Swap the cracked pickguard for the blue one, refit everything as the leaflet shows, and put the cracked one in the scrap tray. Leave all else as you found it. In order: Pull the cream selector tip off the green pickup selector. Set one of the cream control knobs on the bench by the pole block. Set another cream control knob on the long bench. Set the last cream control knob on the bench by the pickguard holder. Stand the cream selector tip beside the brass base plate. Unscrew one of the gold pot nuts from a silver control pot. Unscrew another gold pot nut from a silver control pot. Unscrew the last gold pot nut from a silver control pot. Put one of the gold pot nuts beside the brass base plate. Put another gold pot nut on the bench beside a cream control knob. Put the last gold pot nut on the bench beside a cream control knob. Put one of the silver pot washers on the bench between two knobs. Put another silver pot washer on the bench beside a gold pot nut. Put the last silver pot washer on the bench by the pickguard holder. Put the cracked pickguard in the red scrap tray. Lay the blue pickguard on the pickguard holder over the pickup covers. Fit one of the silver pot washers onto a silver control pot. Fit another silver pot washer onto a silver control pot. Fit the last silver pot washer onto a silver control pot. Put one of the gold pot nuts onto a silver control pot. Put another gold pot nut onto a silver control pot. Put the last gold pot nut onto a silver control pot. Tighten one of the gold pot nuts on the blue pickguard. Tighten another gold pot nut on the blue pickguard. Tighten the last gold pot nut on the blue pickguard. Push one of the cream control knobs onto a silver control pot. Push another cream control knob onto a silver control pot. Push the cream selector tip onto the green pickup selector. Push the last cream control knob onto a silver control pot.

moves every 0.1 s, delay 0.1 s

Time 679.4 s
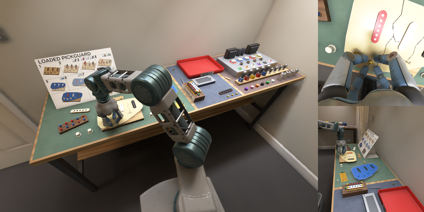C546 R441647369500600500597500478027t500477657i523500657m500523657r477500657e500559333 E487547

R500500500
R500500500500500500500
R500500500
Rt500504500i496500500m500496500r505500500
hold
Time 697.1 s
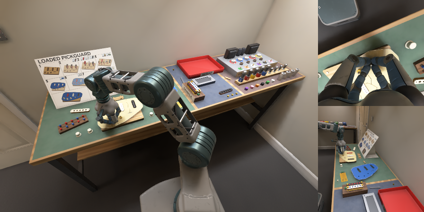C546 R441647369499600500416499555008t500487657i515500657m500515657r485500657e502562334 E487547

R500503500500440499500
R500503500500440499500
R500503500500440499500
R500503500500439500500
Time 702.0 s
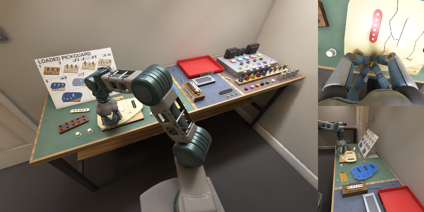C546 R441647369500600500597500477019t500481658i519500657m500519657r481500657e500559334 E487547

Rt500505500i495500500m500495500r504500500
R500503500t500506500i499500500m500494500r506500500
Rt500501500i499500500m500499500r501500500
Rt500503498i495500497m500495497r506500497
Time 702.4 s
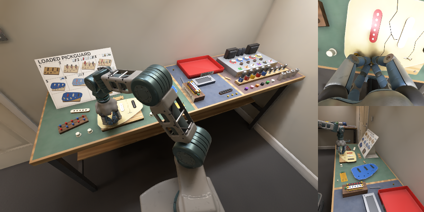C546 R441647369500600500597500477010t500486658i516500658m500515658r485500658e500559334 E487547

Rt500505496i490500495m500490494r510500494
hold
R501502500500495500500
R500502500500475500500r508500496
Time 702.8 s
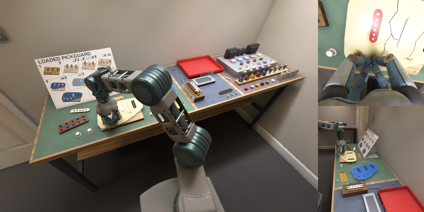C546 R441647369500600500598500479009t500486657i515500657m500514657r486500657e500559334 E487547

R500502500500453500500m500492496
R500502500500442500500
R500502500500440500500
R500502500500440500500
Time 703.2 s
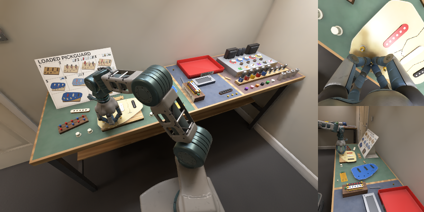C546 R441647369500600500585500553009t500486657i515500657m500514657r485500657e500560334 E487547

R500502501500439500500e503506502
R500502500500439500500
R501502500500440500500
R500502500500440500500
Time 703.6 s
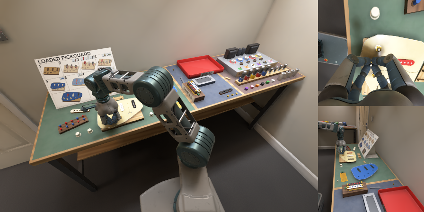C546 R441647369500600500513500599009t500486657i515500657m500514657r485500657e501561334 E487547

R500502500500440500500
R500503500500439500500
R500502500500439499500
R500502500500440499500
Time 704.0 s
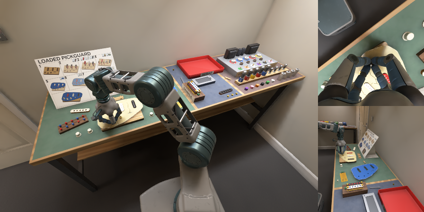C546 R441647369500600500431500572009t500486657i515500657m500514657r485500657e501562334 E487547

R500503500500440500500e503505501
R500502500500440500500
R501502500500440500500
R500503500500439500500
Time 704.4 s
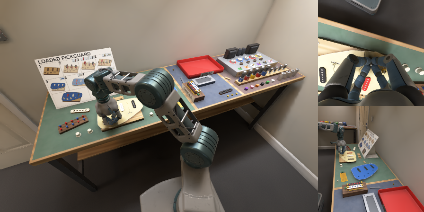C546 R441647369500600500400500504009t500486657i515500657m500514657r485500657e502563335 E487547

R500502500500439500500
R500502500500440499500
R500503499500440499500
R500503499500440500500e502505500
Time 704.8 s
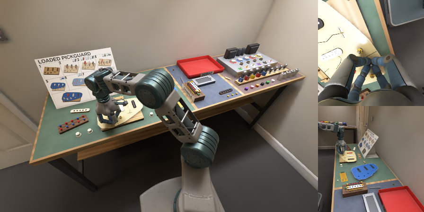C546 R441647369500600500443500418009t500486657i515500657m500514657r485500657e502564335 E487547

R501502500500439500500
R501502500500439500500
R500503499500440500500
R500502500500440500500
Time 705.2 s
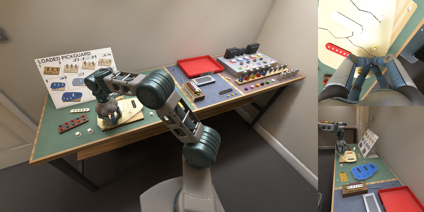C546 R441647369500600500528500404009t500486657i515500657m500514657r485500657e503565335 E487547

R500502500500444500500
R500503500500464500500
R501502500500486500500
hold
